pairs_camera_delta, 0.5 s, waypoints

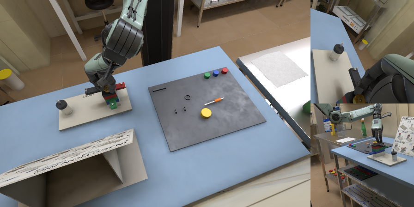R -177 -60 594, 4 53 85, -87 -40 29, 16, tips 19 37 149, 31 73 151, 8 72 150, -13 52 68. Base. Camera 600, -4 -53 -85

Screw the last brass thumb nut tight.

position x=+0 y=+1 z=+0 rotation rx=+0.2 ry=-1.4 rz=-2.3 grip=+3 thumb thumb_x=+0 thumb_y=-2 thumb_z=+0 index index_x=+0 index_y=+1 index_z=+0 middle middle_x=+0 middle_y=+2 middle_z=+0 ring ring_x=+0 ring_y=+0 ring_z=+0
